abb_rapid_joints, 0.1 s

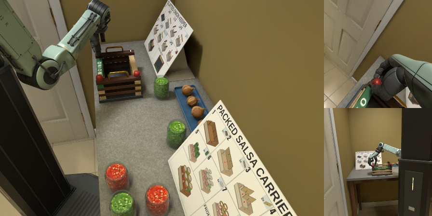R joints -89 10 100 26 -83 -43, -16 510 136, 0 0 -100, -72 70 0, 18, tips 22 37 148, 30 74 149, 8 75 148, -13 50 68. Torso joints 828. Base. Camera 674 -304 711, -28 68 -68, 91 40 2
MoveAbsJ [-89.3,9.5,100.0,26.0,-83.0,-43.5], vmax, fine, tool0;
g_MoveTo 18.0;
Set_thumb [22.2,37.3,147.6];
Set_index [30.1,74.0,148.5];
Set_middle [7.7,75.0,148.0];
Set_ring [-13.4,50.3,68.0];
Set_torso [828.2];
Set_base [0.0,0.0,0.0];

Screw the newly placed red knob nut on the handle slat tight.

MoveAbsJ [-92.6,5.9,104.4,16.4,-76.5,-25.7], vmax, fine, tool0;
g_MoveTo 3.3;
Set_thumb [22.6,63.8,138.1];
Set_index [28.7,65.4,145.9];
Set_middle [7.4,65.8,144.4];
Set_ring [-13.4,52.3,67.1];
